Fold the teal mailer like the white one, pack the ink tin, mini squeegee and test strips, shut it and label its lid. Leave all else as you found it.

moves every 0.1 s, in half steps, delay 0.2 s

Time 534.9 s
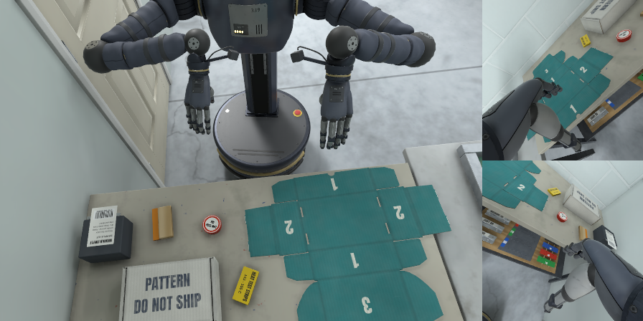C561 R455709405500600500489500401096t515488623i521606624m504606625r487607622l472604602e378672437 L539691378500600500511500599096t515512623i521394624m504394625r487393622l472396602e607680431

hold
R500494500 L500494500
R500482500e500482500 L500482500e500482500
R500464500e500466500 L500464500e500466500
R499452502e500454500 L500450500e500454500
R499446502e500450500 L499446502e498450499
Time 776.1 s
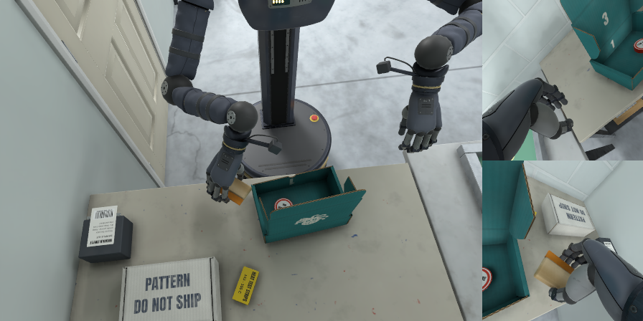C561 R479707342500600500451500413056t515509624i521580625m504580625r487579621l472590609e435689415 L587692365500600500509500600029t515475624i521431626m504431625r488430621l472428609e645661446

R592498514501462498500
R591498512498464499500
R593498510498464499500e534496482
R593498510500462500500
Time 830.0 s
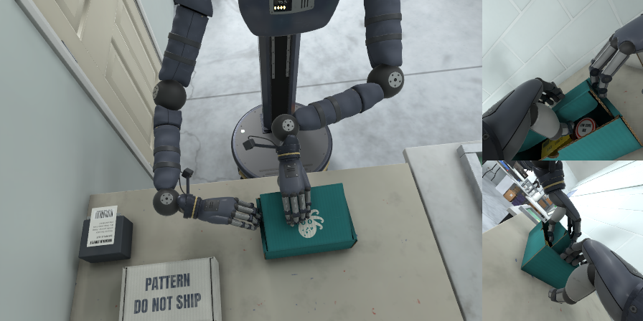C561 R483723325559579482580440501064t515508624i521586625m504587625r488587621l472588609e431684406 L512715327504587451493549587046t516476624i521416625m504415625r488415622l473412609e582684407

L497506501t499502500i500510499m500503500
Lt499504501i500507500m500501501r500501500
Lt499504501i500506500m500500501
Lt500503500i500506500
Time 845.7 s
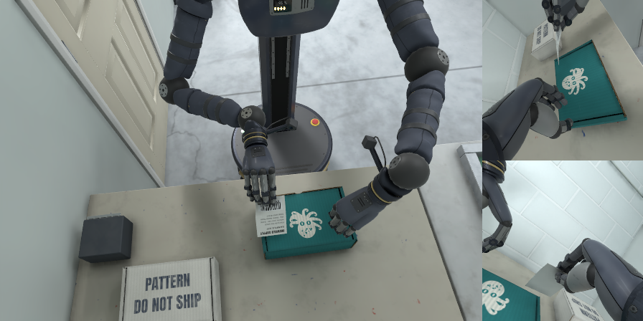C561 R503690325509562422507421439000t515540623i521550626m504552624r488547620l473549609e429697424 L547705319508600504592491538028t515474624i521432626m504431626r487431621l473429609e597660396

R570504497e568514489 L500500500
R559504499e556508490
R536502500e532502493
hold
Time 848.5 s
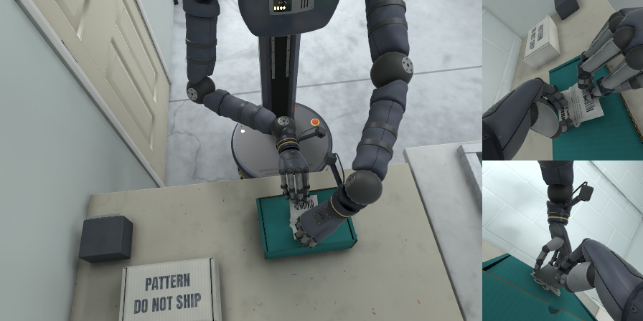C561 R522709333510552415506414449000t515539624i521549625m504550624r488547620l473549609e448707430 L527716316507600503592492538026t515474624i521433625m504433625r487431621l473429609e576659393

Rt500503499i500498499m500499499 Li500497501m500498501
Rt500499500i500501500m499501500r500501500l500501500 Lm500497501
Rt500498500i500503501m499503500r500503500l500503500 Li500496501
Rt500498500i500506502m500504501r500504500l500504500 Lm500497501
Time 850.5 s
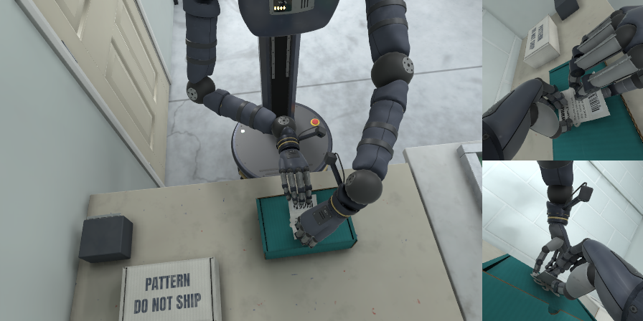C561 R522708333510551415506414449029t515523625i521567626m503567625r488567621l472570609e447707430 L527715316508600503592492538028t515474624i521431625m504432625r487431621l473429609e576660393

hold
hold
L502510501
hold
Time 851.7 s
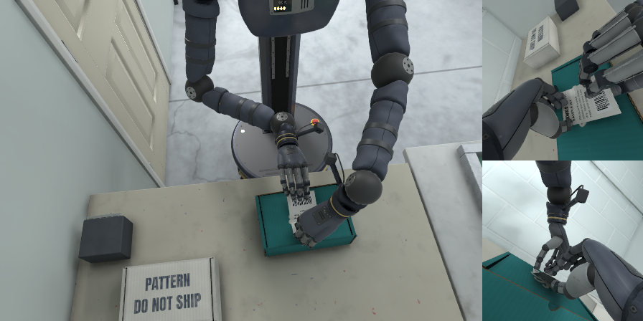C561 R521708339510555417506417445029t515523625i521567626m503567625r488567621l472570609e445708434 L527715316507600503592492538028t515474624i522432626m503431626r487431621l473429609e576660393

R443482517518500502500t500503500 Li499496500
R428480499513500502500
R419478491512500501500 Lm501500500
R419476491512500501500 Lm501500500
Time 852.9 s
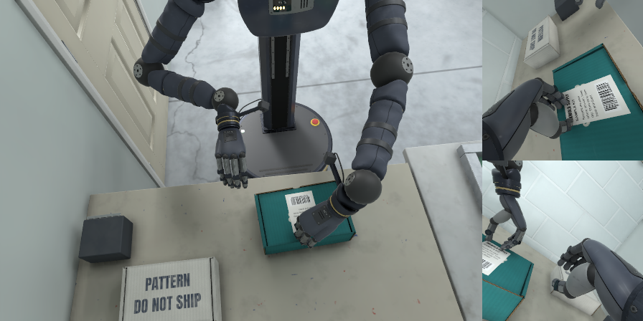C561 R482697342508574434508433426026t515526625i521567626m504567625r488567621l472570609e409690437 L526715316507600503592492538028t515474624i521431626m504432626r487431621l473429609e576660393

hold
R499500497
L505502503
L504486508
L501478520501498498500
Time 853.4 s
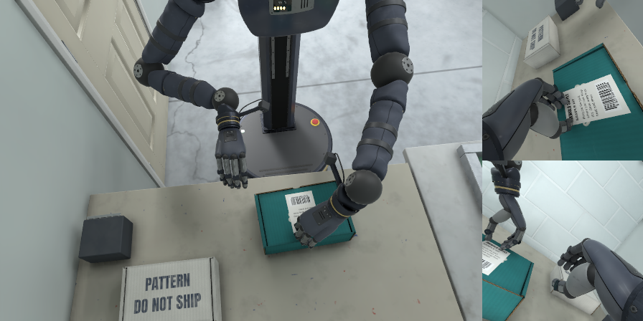C561 R482697342508574434508433426026t515526625i521567626m504567625r488567621l472570609e409690437 L527715316507600503592492538028t515474624i521431625m504432625r487431621l473429609e577660393

L496484538i500501500e556518514
L496498553500496500500i499502500
L494504554500496500500
L495512543
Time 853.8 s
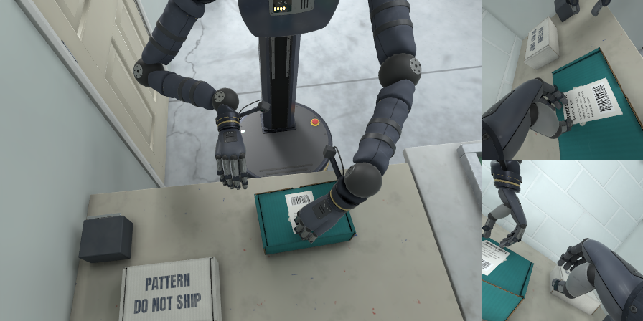C561 R482697342508574434508433426026t515526625i521567626m504567625r488567621l472570609e409690437 L527713321508600503592491539029t515474624i522430625m504432625r487431621l473429609e587664395

L497522525
L498524511
hold
hold
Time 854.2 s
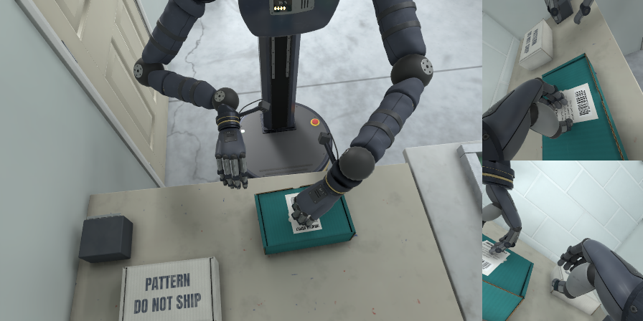C561 R482697342508574434508433426026t515526625i521567626m504567625r488567621l472570609e409690437 L526715329508600503591491541028t515474624i521432625m504432625r487431621l473429609e591667398

Li501498500
L502500504
L502486508
L499478519
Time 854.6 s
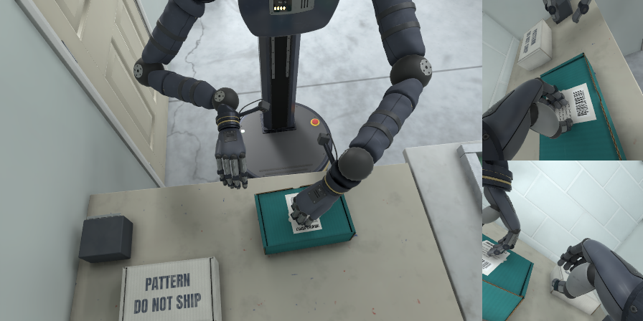C561 R482697342508574434508433426026t515526625i521567626m504567625r488567621l472570609e409690437 L525716329508600503591492541028t515474624i521432625m504432625r487431621l473429609e592668398

L496482534
L493496542
L494508537i500501500
L496516527
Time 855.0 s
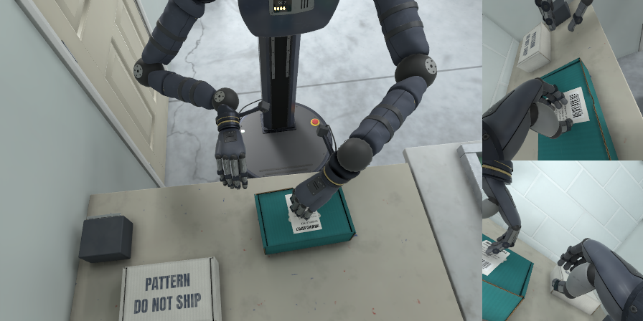C561 R482697342508574434508433426026t515526625i521567626m504567625r488567621l472570609e409690437 L525713335508600503591491541028t515474624i521431625m504432625r487431621l473429609e596669400

L498522513
L499520504
L499510502
Li500499501m500499501
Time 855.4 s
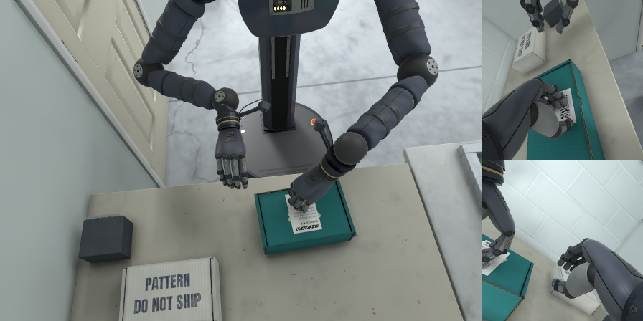C561 R482697342508574434508433426026t515526625i521567626m504567625r488567621l472570609e409690437 L524716339508600503591491541027t515474624i521432625m504432625r487431621l473429609e598671402

hold
Li500498501
L502492501
L506464502500498500500
L527442504499494502500
L560438512497490505500e566480516
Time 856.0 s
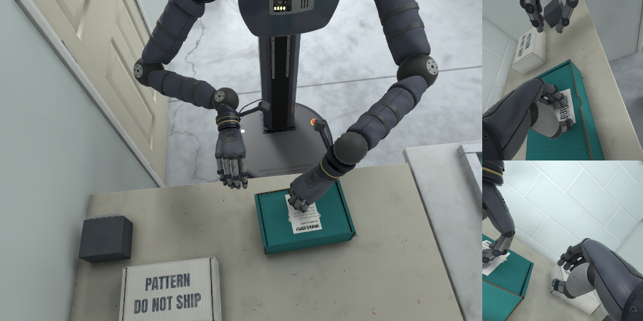C561 R482697342508574434508433426026t515526625i521567626m504567625r488567621l472570609e409690437 L524715339508600503591491541028t515475624i521431626m504432625r487431621l473429609e598671402

L586444520496484509500
L601448523495482511500i500501500
L602454524495482511500
L601454523495482511500
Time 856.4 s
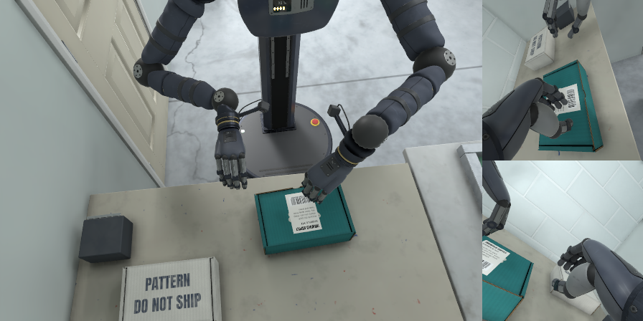C561 R482697342508574434508433426026t515526625i521567626m504567625r488567621l472570609e409690437 L537702342503600501587497549028t515475624i521431626m504431626r487431621l473429609e615668408

L599454522496480509500
L601454523494480508500
L580464518495486507500
L539482510
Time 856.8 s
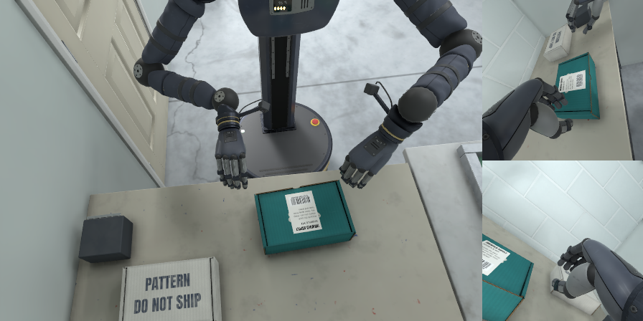C561 R482697342508574434508433426026t515526625i521567626m504567625r488567621l472570609e409690437 L559692347496600496579506561028t515475624i521432626m504431626r487431621l473429609e632666422

hold
hold
hold
hold
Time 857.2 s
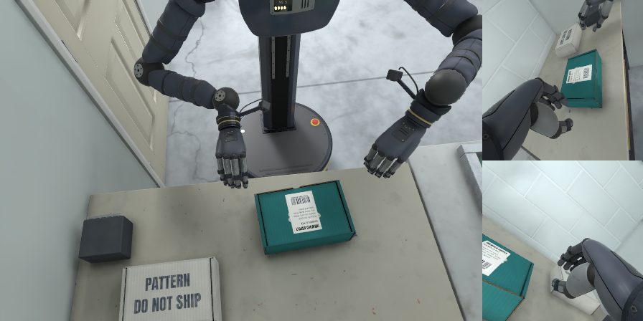C561 R482697342508574434508433426026t515526625i521567626m504567625r488567621l472570609e409690437 L566689349493600494576509564028t515475624i521432626m504431626r487431621l473429609e636664425

hold
L503500499
hold
hold
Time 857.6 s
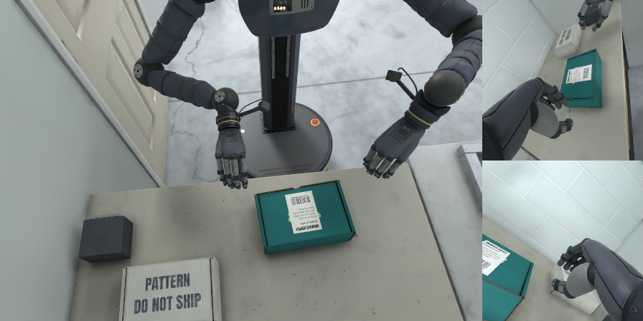C561 R482697342508574434508433426026t515526625i521567626m504567625r488567621l472570609e409690437 L567689349494600495576508564028t515475624i521432626m504431626r487431621l473429609e636664425

hold
hold
hold
hold
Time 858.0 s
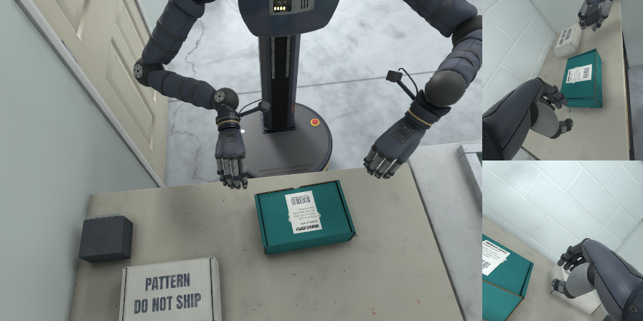C561 R482697342508574434508433426026t515526625i521567626m504567625r488567621l472570609e409690437 L567689348494600495576508564028t515475624i521432626m504431626r487431621l473429609e636664425

hold
hold
hold
hold
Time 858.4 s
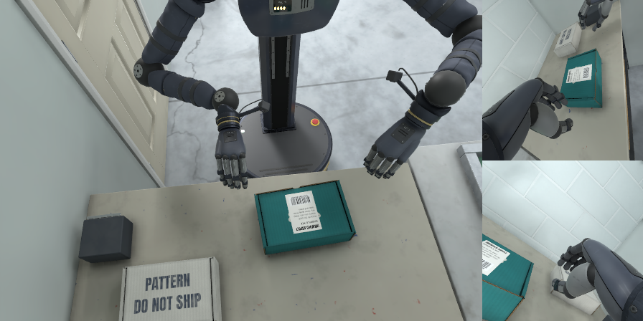C561 R482697342508574434508433426026t515526625i521567626m504567625r488567621l472570609e409690437 L567689348494600495576508564028t515475624i521432626m504431626r487431621l473429609e636664425

hold
hold
hold
hold
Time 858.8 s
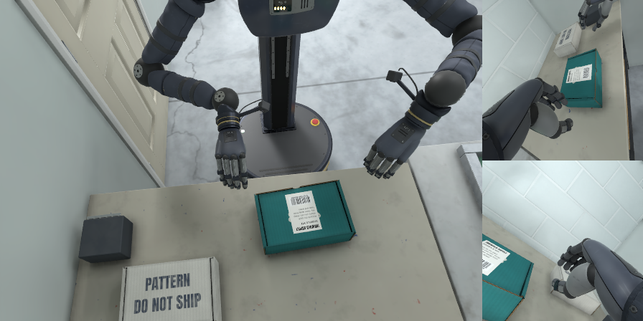C561 R482697342508574434508433426026t515526625i521567626m504567625r488567621l472570609e409690437 L567689348494600495576508564028t515475624i521432626m504431626r487431621l473429609e636664425

done
